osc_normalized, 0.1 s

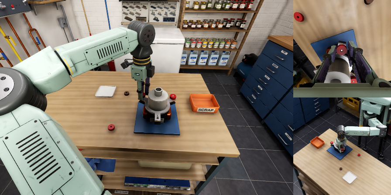R 688 -93 109, 0 0 -100, 83 -55 0, 30. Base. Camera 239 -17 473, 75 -16 -65, -21 -98 0

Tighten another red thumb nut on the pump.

[0.000, 0.000, 0.002, -0.002, 0.002, -0.023, 0.72, 0.000, 0.000, 0.000]
